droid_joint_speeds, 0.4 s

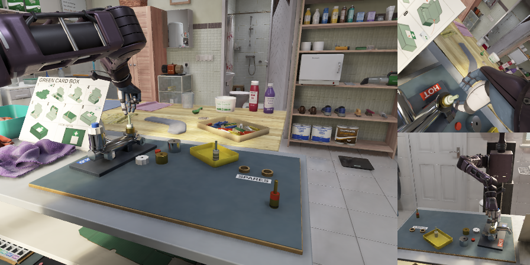R joints 102 19 -113 72 78 -49 53, 650 -36 966, 0 0 -100, 98 18 0, 30, tips 12 18 104, 20 61 105, 5 61 105, -8 34 56, -18 33 50. Torso joints 639. Base. Camera -88 -573 1155, 90 32 -30, 34 -94 -1

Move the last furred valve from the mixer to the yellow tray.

[-0.18, -0.02, -0.04, -0.03, -0.19, 0.12, 0.12, 0.75, 0.000, 0.016, 0.000, 0.000, -0.010, 0.000, 0.000, -0.010, 0.000, 0.000, 0.000, 0.000, 0.000, 0.000, 0.000, 0.000, 0.000, 0.000, 0.000]
